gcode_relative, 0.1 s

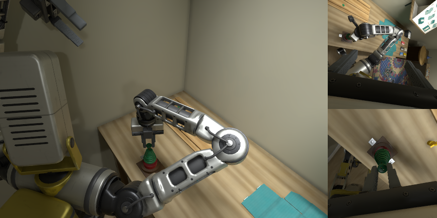R 296 -174 146, 0 0 -100, 37 -93 0, 22. L 226 -44 581, 1 -71 -70, -54 -60 59, 110. Base. Camera -180 -378 754, 73 22 -64, 29 -96 0

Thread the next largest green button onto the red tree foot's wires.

T1 G91 G1 X0.1 Y0.1 Z-4.4 A0.0 B0.0 C0.0 S17.1
